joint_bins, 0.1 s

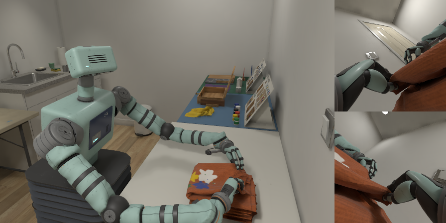R joints 54 18 -2 58 121 -63 -63, 686 -81 114, 40 71 -58, 28 50 82, 0, tips 12 31 105, 18 43 106, 2 43 106. L joints 55 22 -15 60 127 -50 -67, 686 51 117, 42 -70 -58, -29 50 -82, 0, tips 13 -30 105, 18 -43 106, 3 -42 106. Torso joints 196. Base. Camera 662 -855 690, -26 90 -35, 96 27 -3

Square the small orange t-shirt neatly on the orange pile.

131 128 129 123 129 126 126 0 128 128 128 128 128 128 128 128 128 131 127 129 122 130 125 126 0 128 128 128 128 128 128 128 128 128 128 128 128 128
